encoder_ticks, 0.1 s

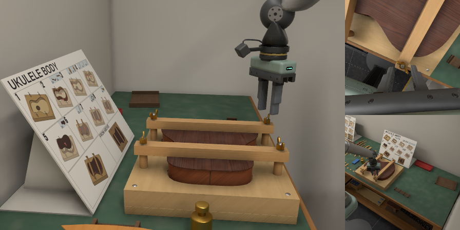R joints 10 2 -8 129 0 49 132, 373 -101 153, 0 0 -100, 51 -86 0, 34. Torso joints 506. Base. Camera 543 750 398, 7 -95 -31, -100 -8 1
2157,2073,1963,3516,2053,2605,3547,34,506,0,0,2048

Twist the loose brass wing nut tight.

2155,2036,1963,3478,2047,2680,3554,34,506,0,0,2048
